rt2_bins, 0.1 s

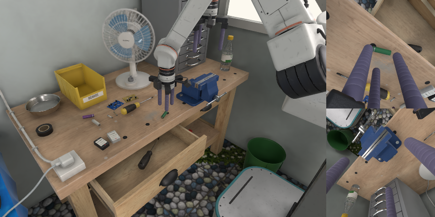R 512 49 440, 0 0 -100, 0 100 0, 116. L 533 257 220, 0 0 -100, -77 64 0, 46. Camera -23 814 763, 58 -57 -58, -69 -72 1

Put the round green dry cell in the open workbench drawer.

0 128 128 128 128 128 128 0 128 127 127 128 128 128 154
